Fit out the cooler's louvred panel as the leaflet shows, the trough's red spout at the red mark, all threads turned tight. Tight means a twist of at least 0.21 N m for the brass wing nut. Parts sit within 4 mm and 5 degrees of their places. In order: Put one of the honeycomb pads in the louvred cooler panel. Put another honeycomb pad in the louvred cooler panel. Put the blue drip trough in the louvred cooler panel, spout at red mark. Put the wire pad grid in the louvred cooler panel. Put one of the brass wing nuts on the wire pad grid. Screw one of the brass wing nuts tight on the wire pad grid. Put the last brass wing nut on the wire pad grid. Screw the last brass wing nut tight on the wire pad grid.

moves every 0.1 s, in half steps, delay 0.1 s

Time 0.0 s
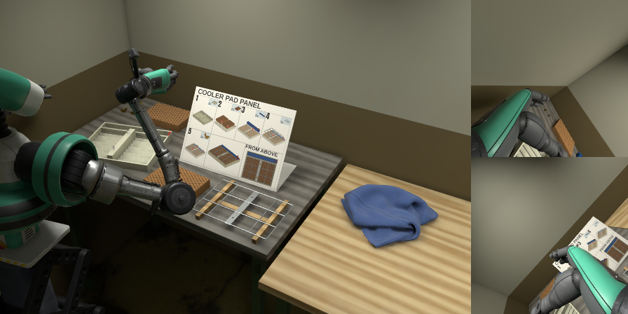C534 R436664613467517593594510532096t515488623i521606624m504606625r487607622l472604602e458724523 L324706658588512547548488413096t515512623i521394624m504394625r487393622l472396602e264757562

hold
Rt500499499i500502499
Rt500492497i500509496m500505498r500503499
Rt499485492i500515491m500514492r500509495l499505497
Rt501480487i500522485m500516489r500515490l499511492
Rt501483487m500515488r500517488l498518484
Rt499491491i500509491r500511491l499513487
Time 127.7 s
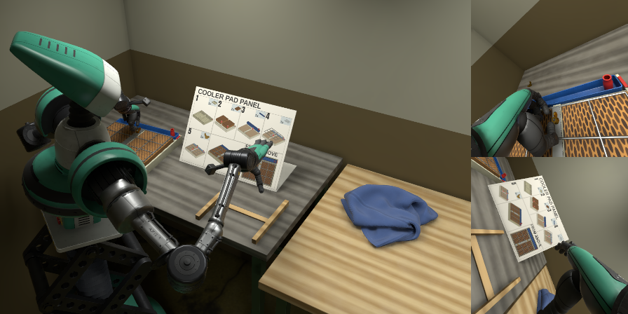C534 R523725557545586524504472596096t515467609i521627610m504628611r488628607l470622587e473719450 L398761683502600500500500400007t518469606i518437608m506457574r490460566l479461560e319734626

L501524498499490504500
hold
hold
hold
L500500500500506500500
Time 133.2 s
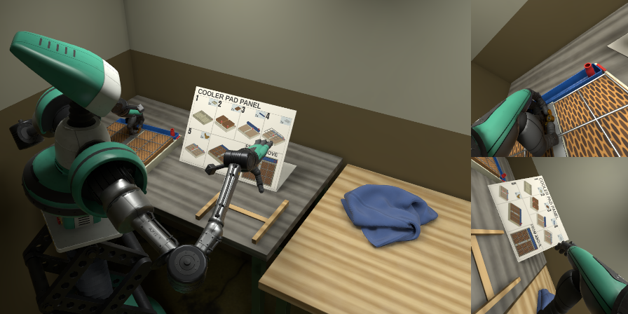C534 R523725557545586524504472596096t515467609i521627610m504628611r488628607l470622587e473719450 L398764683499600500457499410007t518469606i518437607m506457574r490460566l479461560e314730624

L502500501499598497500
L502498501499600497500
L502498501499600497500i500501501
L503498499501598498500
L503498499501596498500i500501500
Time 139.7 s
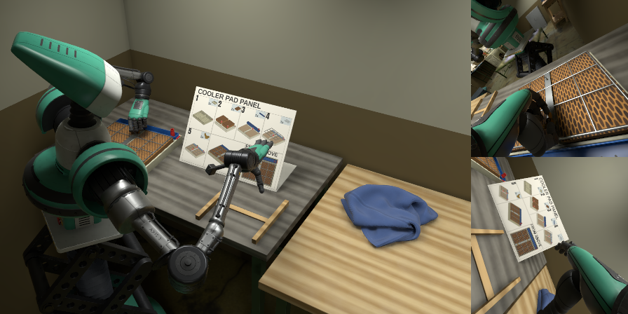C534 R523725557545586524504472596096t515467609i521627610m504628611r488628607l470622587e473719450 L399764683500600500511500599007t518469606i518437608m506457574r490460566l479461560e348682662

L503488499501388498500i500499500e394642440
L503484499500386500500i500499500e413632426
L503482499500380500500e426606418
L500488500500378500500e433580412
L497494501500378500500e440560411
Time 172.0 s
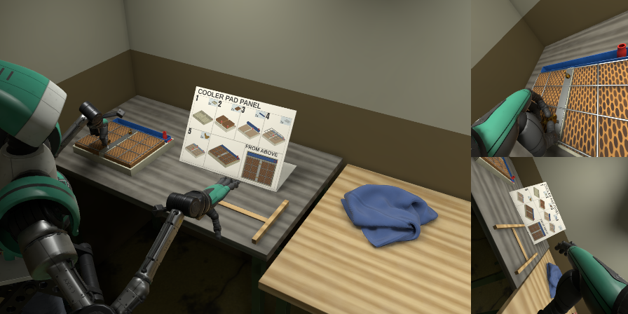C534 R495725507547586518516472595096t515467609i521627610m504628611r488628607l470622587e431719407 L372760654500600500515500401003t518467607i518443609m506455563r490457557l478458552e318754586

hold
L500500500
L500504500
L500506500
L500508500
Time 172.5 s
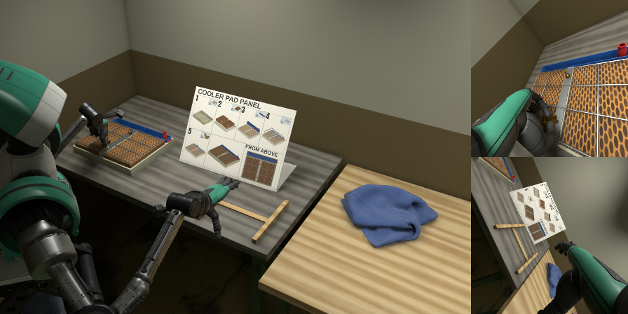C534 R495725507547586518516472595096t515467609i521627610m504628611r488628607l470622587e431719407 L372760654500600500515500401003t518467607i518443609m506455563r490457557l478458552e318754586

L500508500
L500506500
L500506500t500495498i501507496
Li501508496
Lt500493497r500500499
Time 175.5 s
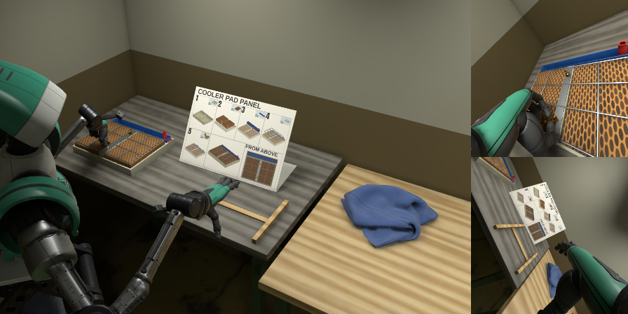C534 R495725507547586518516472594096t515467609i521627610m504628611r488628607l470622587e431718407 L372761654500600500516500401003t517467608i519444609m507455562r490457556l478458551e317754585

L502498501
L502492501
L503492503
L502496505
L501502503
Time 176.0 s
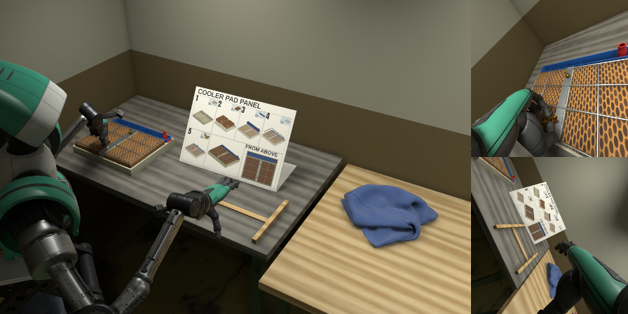C534 R495725507547586518516472595096t515467609i521627610m504628611r488628607l470622587e431719407 L372760654500600500515500401003t517467608i519444609m507455562r490457556l478458551e317754586

L500506500
L500508500
L500506500
L500504500
hold
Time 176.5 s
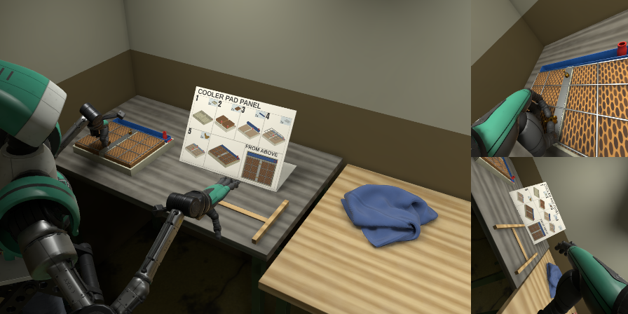C534 R495725507547586518516472594096t515467609i521627610m504628611r488628607l470622587e431718407 L373761654500600500515500401003t517467608i519444609m507455562r490457556l478458551e317754585

hold
hold
L500504500
L499508502
L498508499
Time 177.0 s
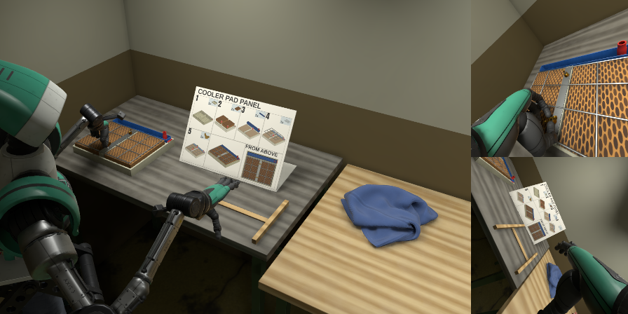C534 R495725507547586518516472595096t515467609i521627610m504628611r488628607l470622587e431718407 L373762655500600500515500401003t517467608i519444609m507455562r490457556l478458551e317754585

L498506499
L498504499
hold
hold
L503506499t501493496i501507496
L503508497500508500500t500497499i500503499
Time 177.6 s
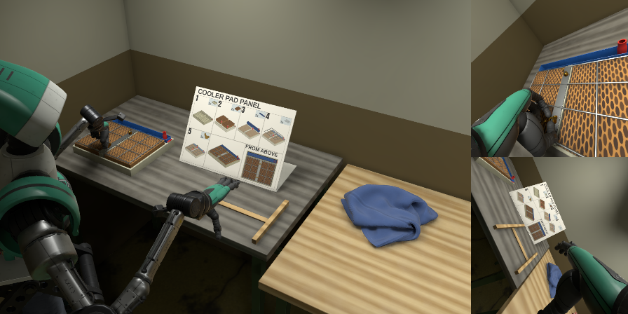C534 R495725507547586518516472594096t515467609i521627610m504628611r488628607l470622587e431718407 L373763655500600500515500401003t517467607i519444609m507455562r490457556l478458551e317754584

L504508500500542500500t500501500i500499500
L504508500499576502500t500502500i500499500
L503508499499594502500t500503500i500498500
L503506499500598500500t500503501i500498500
L503502499499600497500t500504500i500497500
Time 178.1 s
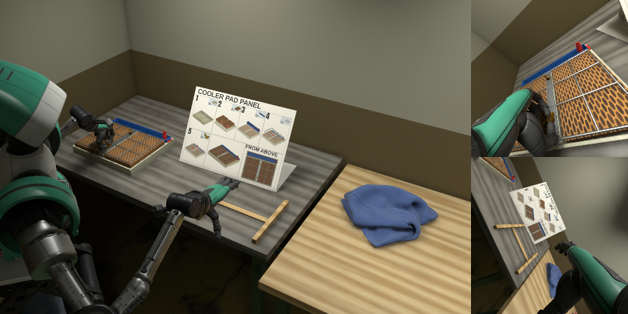C534 R495725507547586518516472595096t515467609i521627610m504628611r488628607l470622587e431719407 L373764655499600500462499408006t517469607i518441609m507455562r490457556l478458551e308751581

L500498500499600497500t500501500i500497500
L500496500501598498500t500499500
L502498501501598498500i500498500m500501502r500501501l500501501
L502498501499598497500
L503498499498598499500
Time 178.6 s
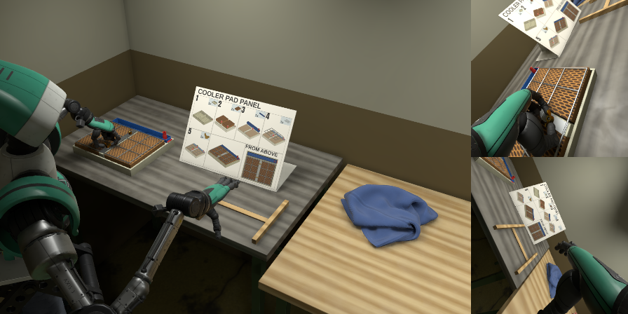C534 R495725507547586518516472594096t515467609i521627610m504628611r488628607l470622587e431718407 L374764655499600500404499473009t517470607i518437609m507456563r490458557l478459551e299741589

L503498499500598500500r500500501
L501498498500598500500i500500499
L499498497500598500500
L498498499500596500500t500499499i500501499
L498496499500596500500e532432572
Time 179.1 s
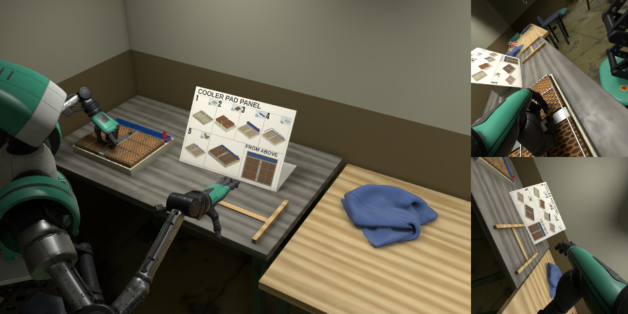C534 R495725507547586518516472595096t515467609i521627610m504628611r488628607l470622587e431718407 L374764655500600501419500559009t518470607i518436609m507456564r490458558l478459552e304731608

L498496499500596500500e530408574
L496498499499596502500i500502499e536404567
L496498499499596502500
L498498499500596500500i501503499
L497498501498590499500e550410538
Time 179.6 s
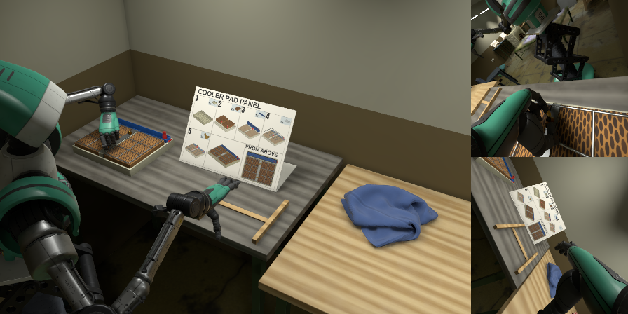C534 R495725507547586518516472595096t515467609i521627610m504628611r488628607l470622587e431719407 L374764654500600501496499600009t518469607i518436608m507456564r490458558l478459552e314710625

L496498500497558501500
hold
hold
Li500502499
L500500500501492498500
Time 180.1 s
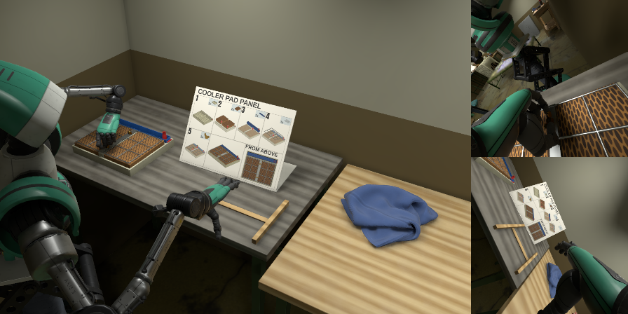C534 R495725507547586518516472595096t515467609i521627610m504628611r488628607l470622587e431719407 L374764654499600500530500595008t518469607i518437609m507456564r490458558l478459552e321697631

L504498500501450498500
L504496500501406498500t500501501e450592462
L502492501500384500500i500499500m500500502r500500502l501500502
L500486500500380500500t500499500m500500506r500500503
L500480500500378500500t500499499m500501507r500500504l501501505e438574427
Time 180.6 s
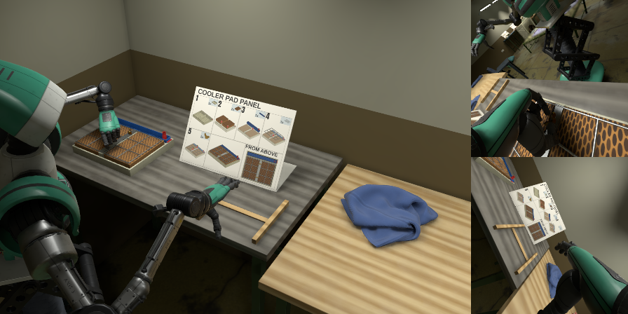C534 R495725507547586518516472595096t515467609i521627610m504628611r488628607l470622587e431719407 L375763654500600500463500593008t518470607i518438608m507456566r490458559l478459553e312712624

L500480500500378500500m500500506r500500504e440562421
L500488500500378500500m500500504l500500503e445556415
L500496500500378500500r500500502l500500502e452550413
L500500500501380498500r500500502l500500502
L500500500503380499500m500500501
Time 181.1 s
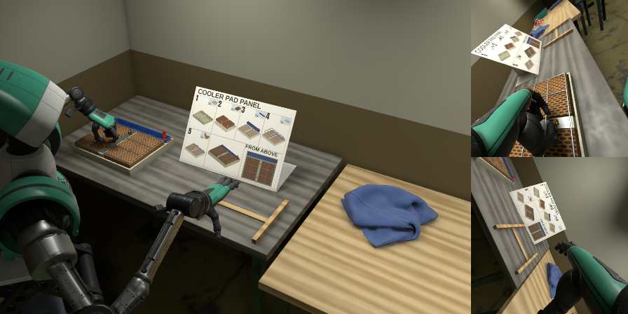C534 R495725507547586518516472595096t515467609i521627610m504628611r488628607l470622587e431719407 L374759655499600500400499505007t518469606i518438608m507456573r490458564l478460558e298729603

L501500498502380501500r500501501
L501500498500378500500r500501501l501501501
L501500498500378500500e518534477
L501502498502380501500
L501506498502378501500
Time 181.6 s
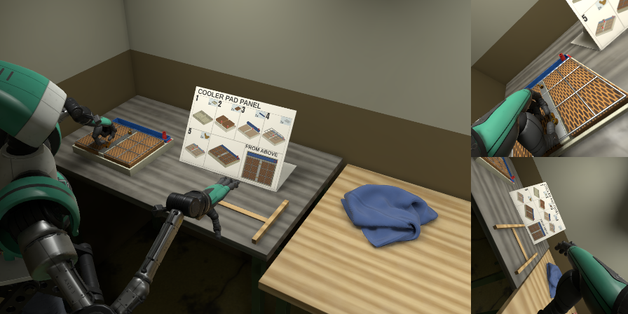C534 R495725507547586518516472594096t515467609i521627610m504628611r488628607l470622587e431719407 L373759655501600499461499408007t518469606i518438608m507456574r490459566l479461560e297739588

L503512499501386503500
L503518499501428503500
L503524499501480503500
L501520498499536504500
L501510498499578504500e446470473
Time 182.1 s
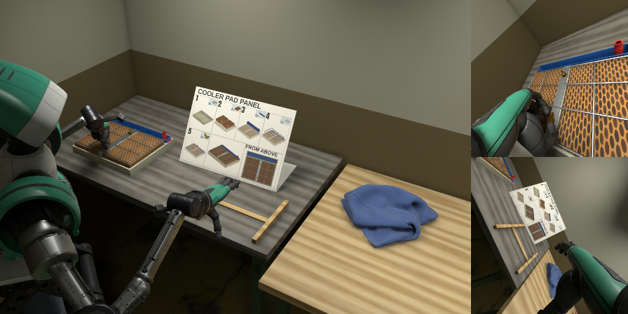C534 R495725507547586518516472595096t515467609i521627610m504628611r488628607l470622587e431719407 L373764654501600500510500401007t518469606i518438608m507456574r490459566l479461560e305744592

L501502498499596502500e440460473
L502500501500598500500
L504500501499600497500
L504500500499600497500i500501500
L503500499501598498500
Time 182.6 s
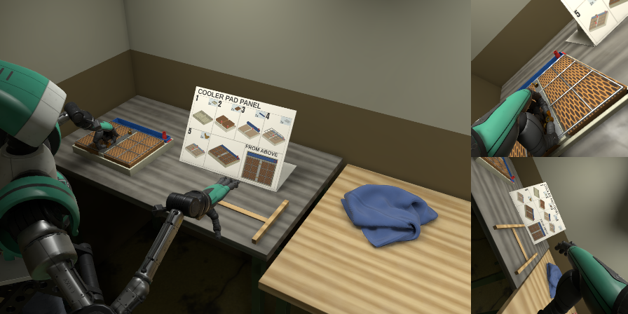C534 R495725507547586518516472594096t515467609i521627610m504628611r488628607l470622587e431719407 L373764655499600500431499428007t518469606i518437608m507456574r490459566l479461560e292735588

L503500499501598498500
L503498499500598500500i500501499
L503498499500598500500
L501498498498598499500
L501498498498598499500
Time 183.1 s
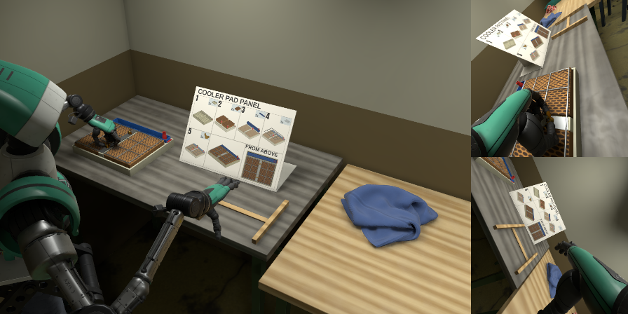C534 R495725507547586518516472594096t515467609i521627610m504628611r488628607l470622587e431719407 L374764655499600500400499509008t518469606i518437608m507456574r490459566l479461560e293726599

L501498498500598500500t499499500i500502499
L500498500500598500500
L500496500500596500500
L500496500499596502500e553438563
L498498499499598502500
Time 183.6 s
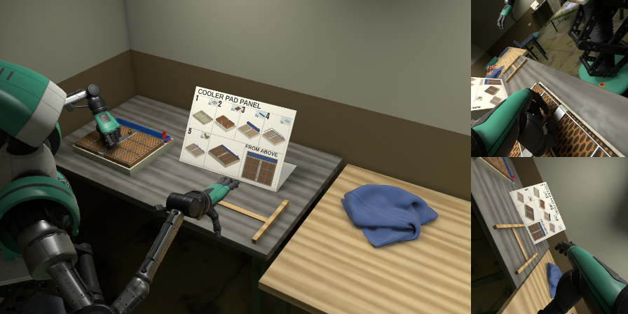C534 R495725507547586518516472595096t515467609i521627610m504628611r488628607l470622587e431719407 L374764654501600500445500583007t518469607i518438608m507456574r490459566l479461560e305717617

L498498499499598502500t499499499
L498498499501596503500
L497498501502590501500t499499499
L497498501500558500500
hold
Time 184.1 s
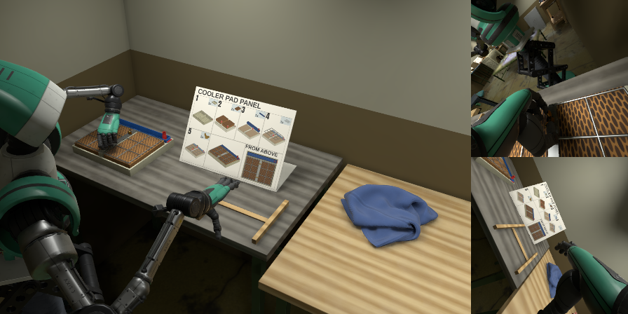C534 R495725507547586518516472595096t515467609i521627610m504628611r488628607l470622587e431718407 L374764654500600501526499596006t517468606i518437608m507456574r490459566l479461560e320698630

hold
hold
L500498500500492500500
L502498501500450500500e472542485
L502498501500406500500t501501500e446578467
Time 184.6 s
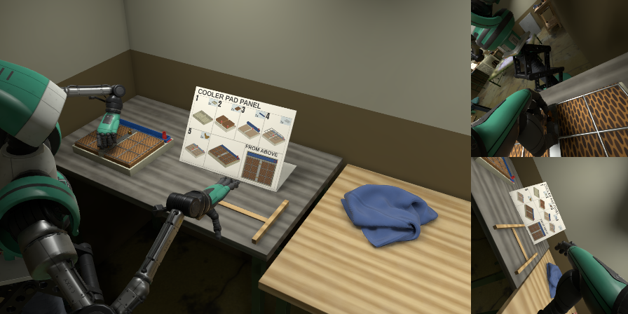C534 R495725507547586518516472594096t515467609i521627610m504628611r488628607l470622587e431718407 L375764654500600501524499597006t517468606i518438608m507456574r490459566l479461560e321696631

L500492500501384498500
L500484500501380498500i500499501e431590435
L500480500500378500500e434574427
L500482500500378500500e436562422
L500488500500378500500e441556415
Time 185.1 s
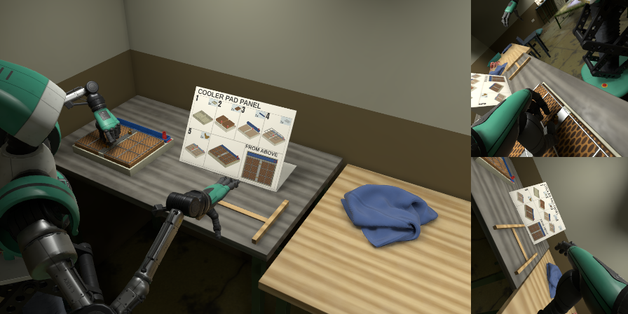C534 R495725507547586518516472595096t515467609i521627610m504628611r488628607l470622587e431718407 L374761655499600500426499567007t518469606i518438608m507456574r490459566l479461560e305717617

L498496499501380498500e448546413
L498500499501380498500
L498502499500378500500
L501500498500378500500
L503500497503380499500
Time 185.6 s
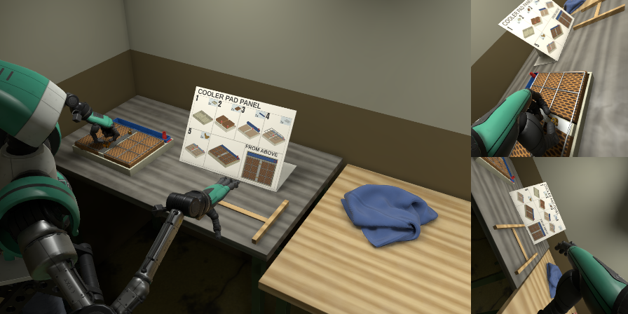C534 R495725507547586518516472595096t515467609i521627610m504628611r488628607l470622587e431719407 L373760655499600499413499451007t518469606i518438608m507456574r490459566l479461560e290729592

L503500497503380499500
L501500498502378501500
L501506498499378502500
L501512498502386501500
L502520501501428503500
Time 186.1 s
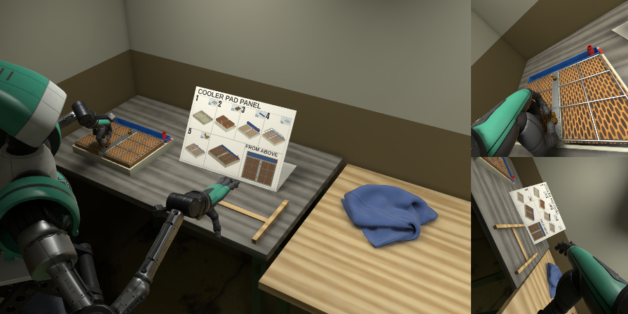C534 R495725507547586518516472595096t515467609i521627610m504628611r488628607l470622587e431719407 L373761654502600500503500400007t518469606i518438608m507456574r490459566l479461560e299738595

L502524501500480504500
L501520498499536504500
L501510498499578502500
L501502498500596500500
L501500498500598500500
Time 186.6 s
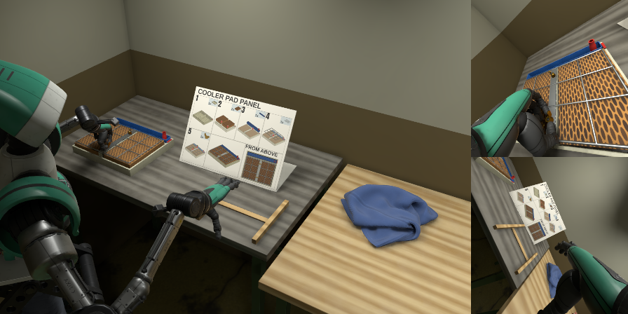C534 R495725507547586518516472595096t515467609i521627610m504628611r488628607l470622587e431719407 L373764655500600500478500402007t518469606i518437608m507456574r490459566l479461560e296737592

L503500499500600500500
L504500500500600500500i500501499
L504500500499600497500
L503500499499598497500i500502499
L503498499501598498500
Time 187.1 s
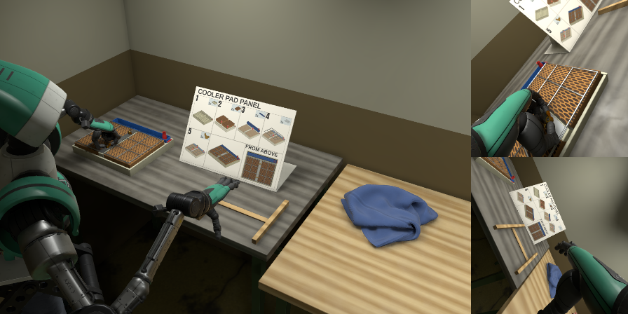C534 R495725507547586518516472594096t515467609i521627610m504628611r488628607l470622587e431719407 L374765655499600500407499464007t518469606i518437608m507456574r490459566l479461560e289725594

L503498499500598500500
L501498498498598499500
L501498498498598499500t499499500
L501498498500598500500
L500496500500598500500t499499501e552454571
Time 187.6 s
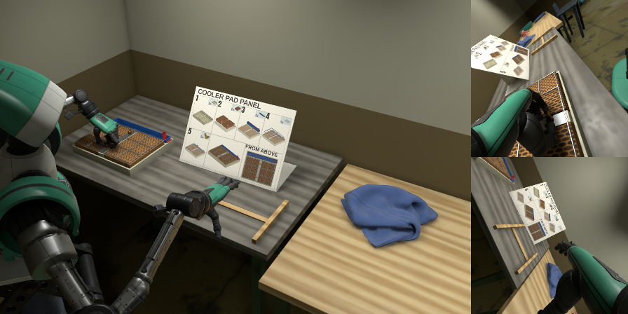C534 R495725507547586518516472595096t515467609i521627610m504628611r488628607l470622587e431719407 L374765655500600500410500543007t518469606i518437608m507456574r490459566l479461560e296721607

L500496500500598500500
L500498500500596500500
L498498499500596500500i500502499e561436558
L498498499500596500500t498499499
L498498499501596503500
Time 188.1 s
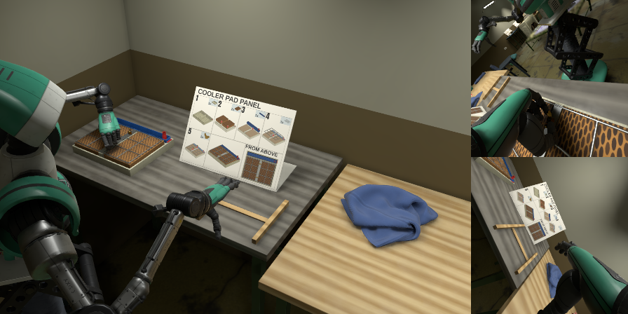C534 R495725507547586518516472595096t515467609i521627610m504628611r488628607l470622587e431719407 L374764654500600500478500598007t518468607i518437608m507456574r490459566l479461560e311707624

L498498499501590503500
L498498499500558500500
L500498500498522499500
Lt500500499
hold
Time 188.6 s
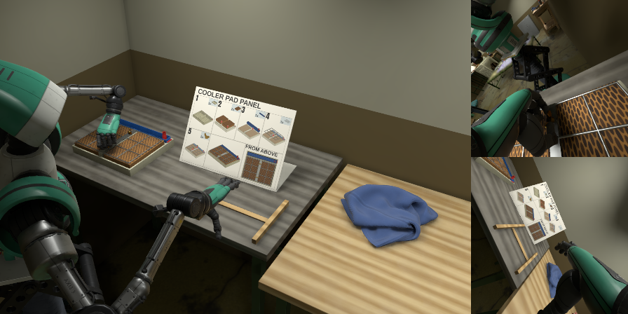C534 R495725507547586518516472595096t515467609i521627610m504628611r488628607l470622587e431719407 L374764654500600500530500595006t517468606i518438608m507456574r490459566l479461560e322694631

L500500500500490500500
L500498500502450501500
L502496501502406501500e440572466
L500492500501384498500t501500500i500499500e427584450
L499484502501380498500t501500501e424582436
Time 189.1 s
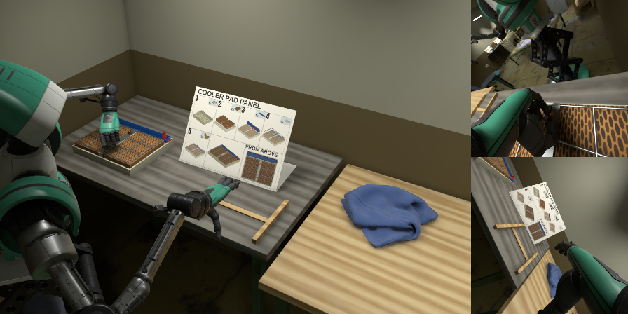C534 R495725507547586518516472594096t515467609i521627610m504628611r488628607l470622587e431718407 L375764654500600501484499599006t517468606i518439607m507456574r490459566l479461560e316702628

L499480502501378498500e427576427
L500480500500378500500e432564420
L500488500500378500500e436552415
L500498500501378498500e443542414
L498500499501378498500
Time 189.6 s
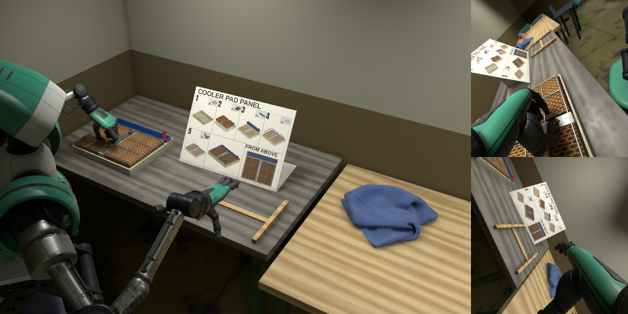C534 R495725507547586518516472595096t515467609i521627610m504628611r488628607l470622587e431718407 L374760655499600500404499528007t518468607i518438607m507456574r490459566l479461560e297720609

L498500499501380498500
L501500498500382500500e486540437
L501500498500384500500e507550453
L501500498502382501500
L501502498502380501500
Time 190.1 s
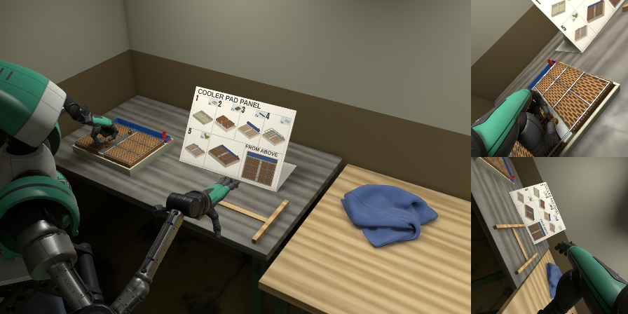C534 R495725507547586518516472595096t515467609i521627610m504628611r488628607l470622587e431719407 L373760655500600499440499420007t518468607i518438607m507456574r490459566l479461560e291732589

L501506498502378501500
L501510498501384503500
L503518499501424503500
L502524501501474503500
L501520498499530504500e475486488
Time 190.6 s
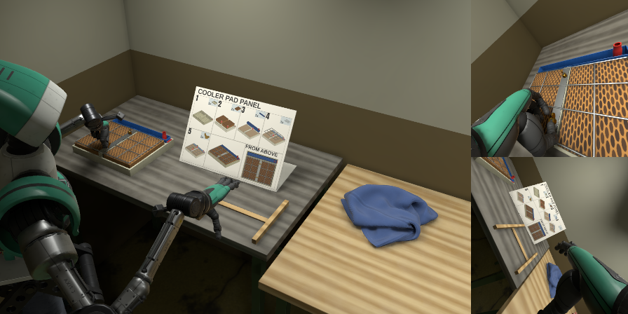C534 R495725507547586518516472595096t515467609i521627610m504628611r488628607l470622587e431718407 L373763655501600500514500401007t518468607i518438607m507456574r490459566l479461560e301738596

L501510498499574504500e449472470
L501502498499594502500e445466464
L500500500500600500500
L502500501500600500500
L504500500501600498500i500501500
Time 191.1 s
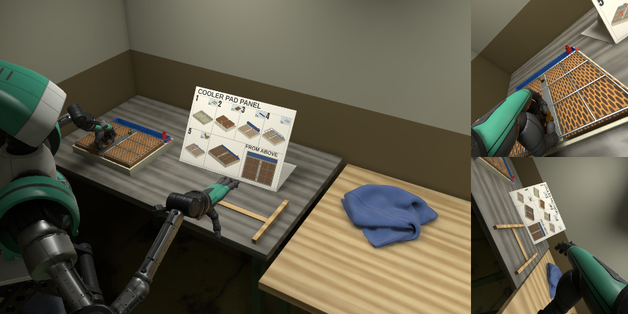C534 R495725507547586518516472594096t515467609i521627610m504628611r488628607l470622587e431719407 L373764655499600500447499415007t518468607i518437608m507456574r490459566l479461560e291732590

L503500499499600497500
L503500499499598497500
L503500499500598500500
L503498499500598500500
L503498499498598499500i500501500
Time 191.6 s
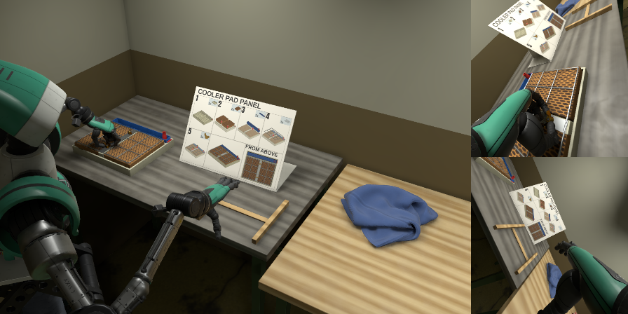C534 R495725507547586518516472594096t515467609i521627610m504628611r488628607l470622587e431719407 L374765655499600500401499489007t518469607i518437608m507456574r490459566l479461560e289723597

L501498498498598499500t499500499
L501498498500598500500
L500498500500598500500i500502500
L500498500500596500500e554442570
L500498500500596500500
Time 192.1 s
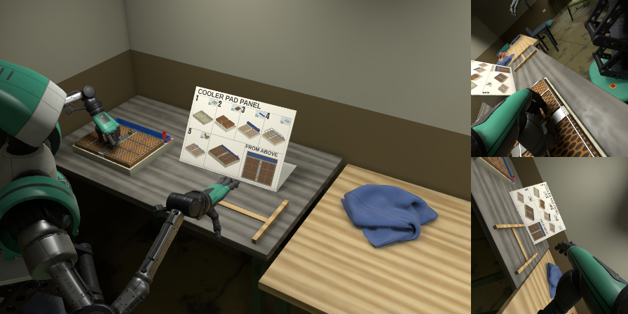C534 R495725507547586518516472595096t515467609i521627610m504628611r488628607l470622587e431719407 L374765655500600500430500571007t518469606i518437608m507456574r490459566l479461560e301716614

L498498499500598500500e561432558
L498498499500598500500
L498498499501596503500t499499500
L497498501501592503500
L498498499499560502500i500502499
